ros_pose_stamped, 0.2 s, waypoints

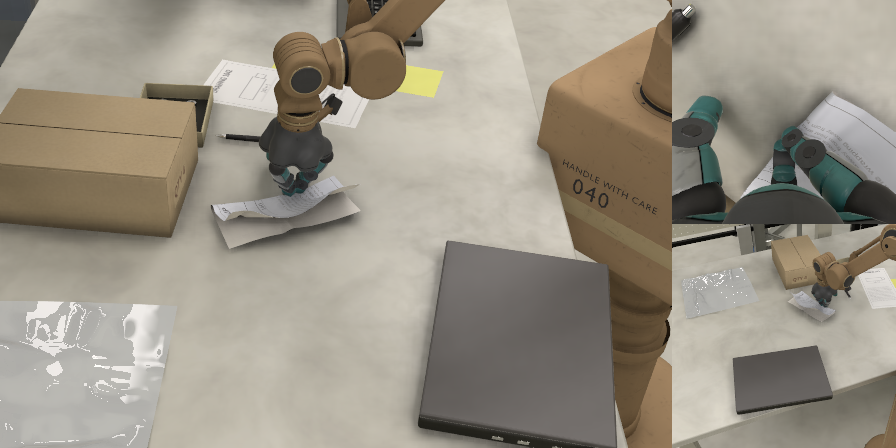R 565 -346 19, -3 -9 -100, 30 95 -10, 42, tips 0 -77 120, 8 4 119, -8 5 119. Camera 1387 549 910, -56 -54 -62, -72 69 4
pose: {position: {x: 0.5651, y: -0.3457, z: 0.0194}, orientation: {x: -0.154, y: -0.987, z: 0.049, w: 0.009}}
gripper: {position: 0.0424}
thumb: {thumb_x: 0.0000, thumb_y: -0.0766, thumb_z: 0.1199}
index: {index_x: 0.0078, index_y: 0.0045, index_z: 0.1188}
middle: {middle_x: -0.0080, middle_y: 0.0046, middle_z: 0.1190}

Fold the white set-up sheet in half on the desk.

pose: {position: {x: 0.5655, y: -0.3467, z: 0.0166}, orientation: {x: -0.154, y: -0.987, z: 0.050, w: 0.009}}
gripper: {position: 0.0420}
thumb: {thumb_x: 0.0000, thumb_y: -0.0768, thumb_z: 0.1198}
index: {index_x: 0.0092, index_y: 0.0049, index_z: 0.1193}
middle: {middle_x: -0.0099, middle_y: 0.0055, middle_z: 0.1199}
